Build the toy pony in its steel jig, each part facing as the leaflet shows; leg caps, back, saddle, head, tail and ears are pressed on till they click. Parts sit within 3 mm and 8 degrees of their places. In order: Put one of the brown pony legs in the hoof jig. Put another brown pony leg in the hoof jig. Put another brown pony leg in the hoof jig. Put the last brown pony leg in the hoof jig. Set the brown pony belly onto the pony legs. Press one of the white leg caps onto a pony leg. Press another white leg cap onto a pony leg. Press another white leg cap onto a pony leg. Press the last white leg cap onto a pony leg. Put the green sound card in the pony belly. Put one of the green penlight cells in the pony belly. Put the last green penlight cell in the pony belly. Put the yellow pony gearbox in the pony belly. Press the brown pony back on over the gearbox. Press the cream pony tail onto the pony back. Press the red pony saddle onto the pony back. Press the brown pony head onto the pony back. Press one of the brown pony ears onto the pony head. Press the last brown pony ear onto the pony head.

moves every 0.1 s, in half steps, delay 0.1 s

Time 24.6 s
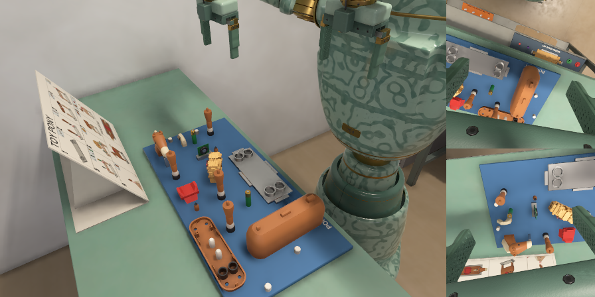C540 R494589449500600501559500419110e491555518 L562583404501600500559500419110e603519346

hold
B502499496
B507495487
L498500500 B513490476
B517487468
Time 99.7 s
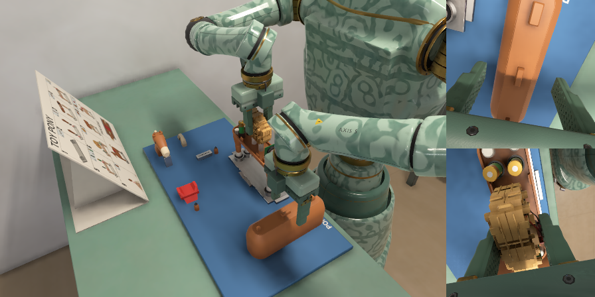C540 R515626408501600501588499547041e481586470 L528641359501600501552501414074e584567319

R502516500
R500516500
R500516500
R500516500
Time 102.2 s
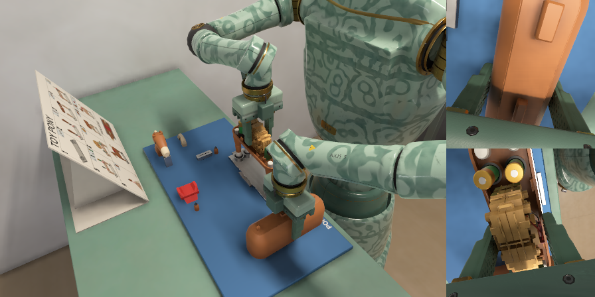C540 R515632408501600501588499547048e482590471 L528656359501600501552500414058e581576319

R498460502 L500468500500502500500
R493440505 L500460500500512500500
R482432513 L500456502500520500500
R460444529 L501450506500530500500
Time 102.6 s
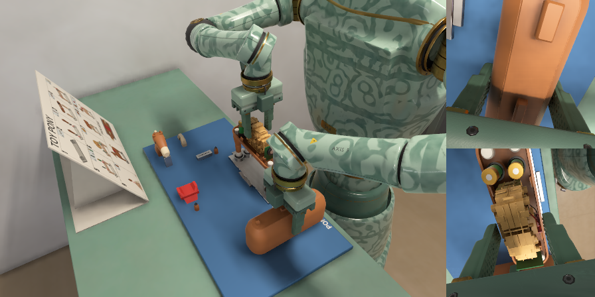C540 R514625408501600501588499547048e481585471 L528651359501600501549501413058e582573319

R440466542 L499440508500534500500
R424492553 L496438513498536500500
R416512556500500500482 L497438517500538500500
R414528557 L495440521500538500500
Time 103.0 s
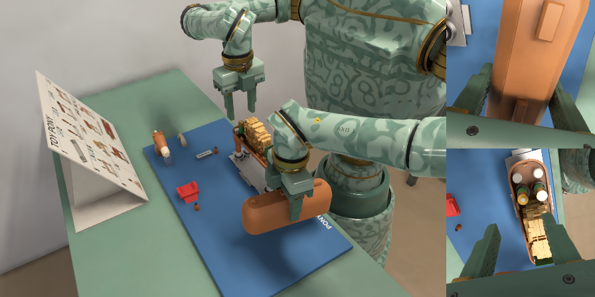C540 R500617418501600500588499547048e477579486 L527638362500600501524501403058e583566319

R416536556 L494440525500538500500
R418542556 L493444530500538498500
R420546556 L491446534500538498500
R422550553 L490450540500538500500
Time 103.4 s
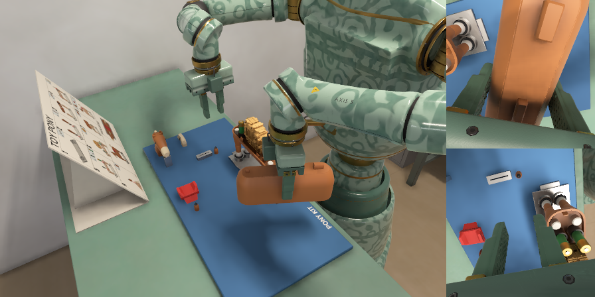C540 R483626429501600501588499547030e476582502 L526626367501600501496501400058e579560322

R424554553 L491454544500536500500
R427560550 L489458546500536500500
R433564546 L488462551500538500500
R443570538 L486466553500538500500
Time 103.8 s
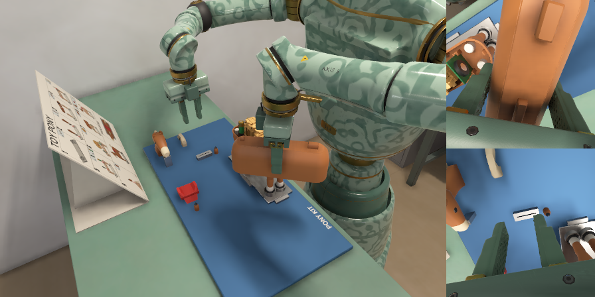C540 R469636439502600501588498547030e478585510 L524618375501600501472501404058e575556325

R456570529 L487468555500538500500
R476558516500500502500 L487472555500538500500
R493542505 L487474557502538500500
R500520500 L487476557502536500500
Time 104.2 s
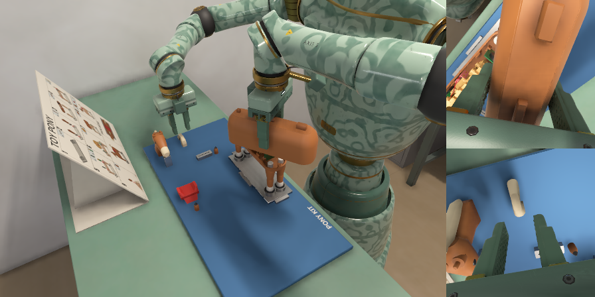C540 R459651445501600501588498547030e480592514 L520610387501600500443501418058e565552333

R502506500 L487478559500536500500
L485482559500538502500
L487488559500538502500
L488500553500534500500
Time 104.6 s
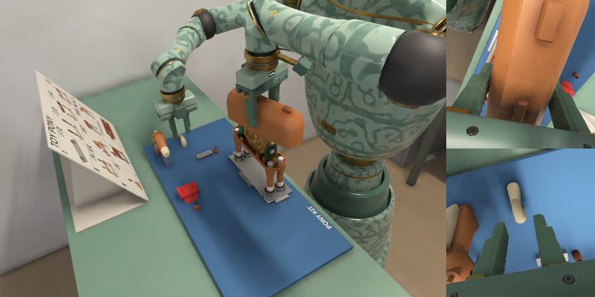C540 R459653445501600501588499547030e480593514 L517606399501600500423501436058e557551341

L491514544500530500500e465526532
L494522527502522502500
L498522512502512502500
L500514502
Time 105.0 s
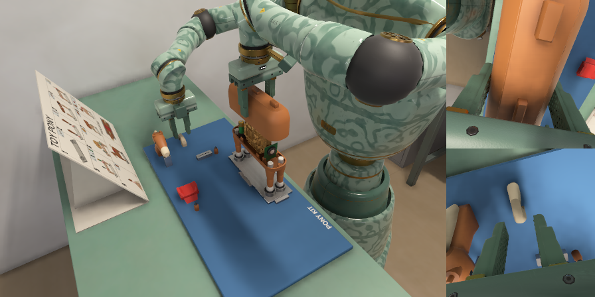C540 R459653445501600501588499547030e480593514 L515610407501600500412501452058e552557345

hold
R500500502
hold
L502502500
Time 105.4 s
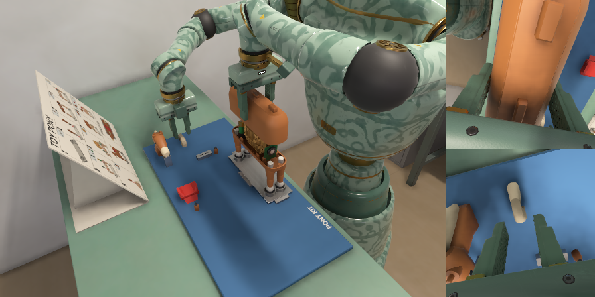C540 R459653446501600501588499547030e480593514 L515611407501600501412501453058e552557345

L502514500
L502530500
L502550500
L500562500
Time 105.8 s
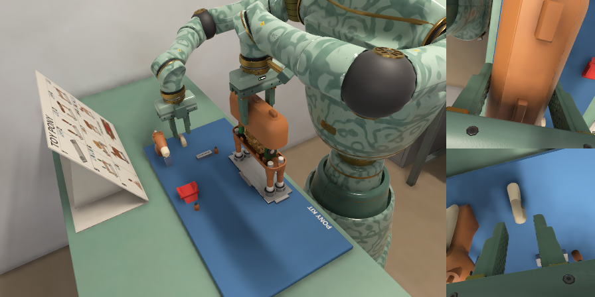C540 R459653446501600501588499547030e480593514 L515617407501600501412501453058e551561345

L500556502
L502542502
L502528500
L502520500
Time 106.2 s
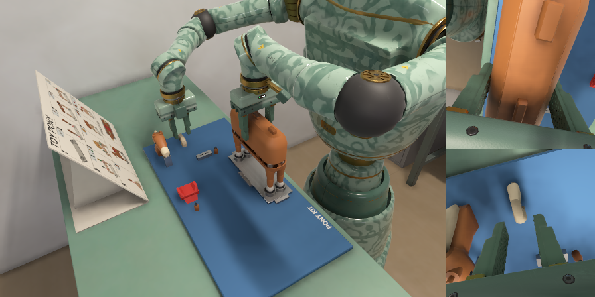C540 R459653446501600501588499547030e480593514 L515627407501600501412501453058e550568344

L502518500
L502514502
L502508500
L500508500
